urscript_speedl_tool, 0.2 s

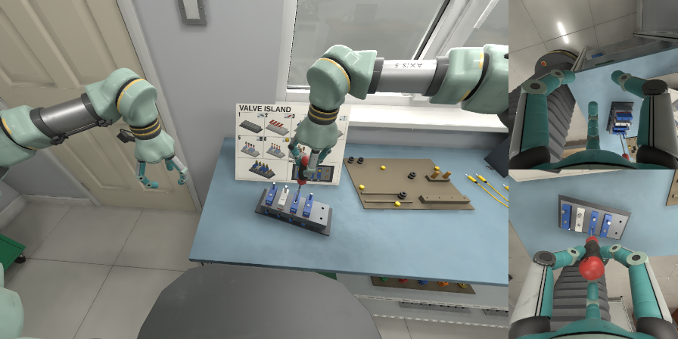R 143 377 378, -1 100 2, 78 2 -62, 25, tips 0 -22 145, 17 9 145, -19 9 146. L -241 414 372, -1 100 0, -19 0 98, 62, tips 0 39 147, 34 -19 146, -34 -20 146. Base. Head 5 46. Camera 1393, 0 72 69, 100 0 0

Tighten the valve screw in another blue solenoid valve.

speedl(in_tool([-0.009, 0.000, -0.004, -0.01, 0.03, 2.22]), a=5) # right
rq_move(236) # right
set_thumb([0.000, 0.000, 0.000]) # right
set_index([0.000, 0.000, 0.000]) # right
set_middle([0.000, 0.000, 0.000]) # right
speedl(in_tool([0.000, 0.000, 0.000, 0.00, 0.00, 0.00]), a=5) # left
rq_move(143) # left
set_thumb([0.000, 0.000, 0.000]) # left
set_index([0.000, 0.000, 0.000]) # left
set_middle([0.000, 0.000, 0.000]) # left
set_base([0.000, 0.000, 0.00])
set_head([0.00, 0.00])
